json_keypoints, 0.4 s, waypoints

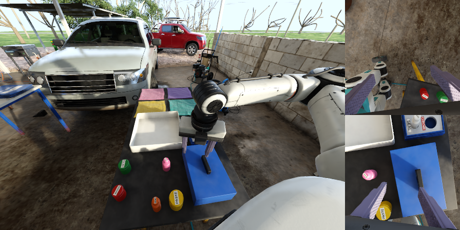R 342 -252 190, 11 -9 -99, -64 -77 0, 74. L 320 320 338, 0 0 -100, 100 0 0, 128. Base. Head -29 37. Camera 146 -42 575, 70 -38 -61, -48 -88 0
{"right": {"points": [329.1, -240.9, 309.1, 372.2, -215.9, 190.4, 312.2, -287.6, 190.2]}, "left": {"points": [319.9, 320.3, 458.1, 393.8, 320.1, 338.0, 245.8, 320.6, 338.2]}, "base": [0.0, 0.0, 0.000], "head": [-0.500, 0.650]}

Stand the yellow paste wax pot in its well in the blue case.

{"right": {"points": [260.2, -108.7, 220.4, 316.9, -101.9, 104.9, 247.5, -164.5, 105.0]}, "left": {"points": [319.9, 320.5, 458.0, 393.8, 320.0, 337.9, 245.8, 320.8, 338.1]}, "base": [-0.1, 0.0, 0.000], "head": [-0.499, 0.652]}
